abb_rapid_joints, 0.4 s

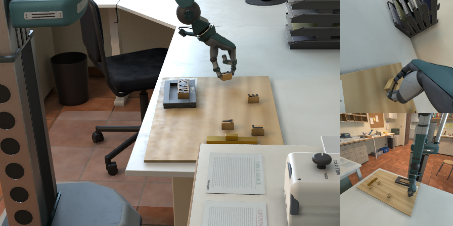R joints -3 58 110 -26 -27, 593 23 49, 8 -27 -96, 92 40 -3, 17, tips 15 25 124, 15 70 125, 7 45 66. Torso joints 692. Base. Camera 452 -1701 732, -2 90 -43, 100 1 -4
MoveAbsJ [-2.6,57.6,110.2,-26.0,-26.6], vmax, fine, tool0;
g_MoveTo 17.3;
Set_thumb [14.8,24.9,124.4];
Set_index [15.1,69.8,125.3];
Set_middle [6.7,44.6,66.1];
Set_torso [692.0];
Set_base [0.0,0.0,0.0];

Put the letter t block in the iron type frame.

MoveAbsJ [4.4,49.9,123.2,-30.9,-24.6], vmax, fine, tool0;
g_MoveTo 1.9;
Set_thumb [15.0,31.0,123.4];
Set_index [15.3,63.6,124.2];
Set_middle [6.8,44.6,66.0];
Set_base [0.2,0.0,0.0];
